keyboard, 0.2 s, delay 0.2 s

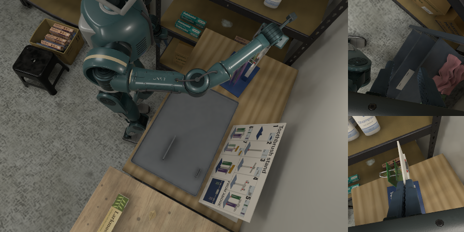R 468 785 651, 45 71 55, 79 -2 -62, 2. L 16 1252 938, 31 95 1, 95 -31 -9, 40. Base. Camera 2002, 6 94 35, 100 -7 0

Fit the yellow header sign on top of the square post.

R> d4 r1 s4 i2 j2 x2
